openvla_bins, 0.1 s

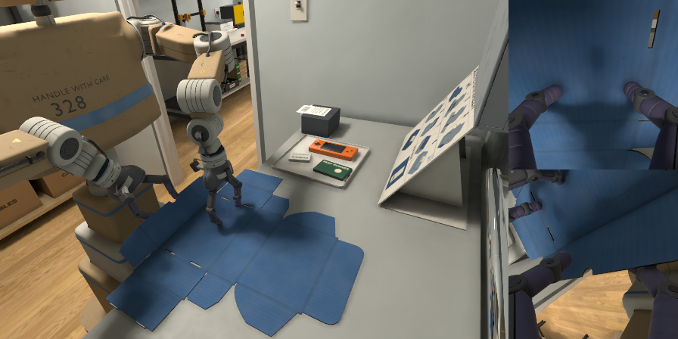R -221 86 746, 60 48 64, -67 74 7, 50, tips 0 -31 146, 0 37 148. L -67 109 774, 17 86 48, 52 -50 69, 64, tips 0 40 146, 0 -40 147. Base. Camera 525, -8 -83 -54

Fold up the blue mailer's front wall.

133 127 125 123 110 121 67 128 128 128 128 127 128 128 128 128 128 128 128 136 128 128 128 128 128 128 128 128 128
